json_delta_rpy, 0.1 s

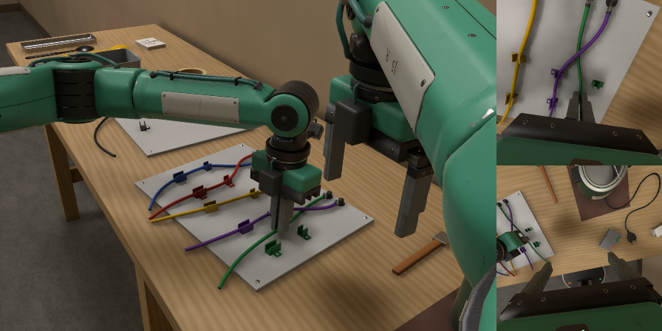R 638 -54 234, 0 0 -100, 0 -100 0, 110. L 674 168 31, -6 -1 -100, 28 -96 0, 4. Camera 312 -378 527, 41 76 -50, 88 -48 1

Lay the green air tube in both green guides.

{"left": {"position": {"x": 5.2, "y": -5.9, "z": 1.2}, "rotation": {"roll": 0.0, "pitch": 0.4, "yaw": -2.2}, "grip": 0.00}}
